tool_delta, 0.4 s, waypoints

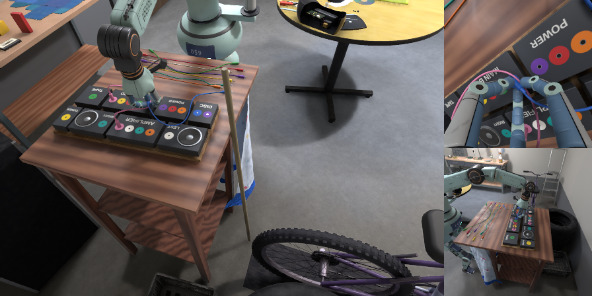R -264 547 644, -5 96 28, 16 28 -95, 10, tips 0 -15 145, 12 6 147, -9 5 145. Base. Camera 1478, -4 77 63, 100 5 0

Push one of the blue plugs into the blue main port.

R500492476499500500490t500502499i493497497m504498498 B500500500
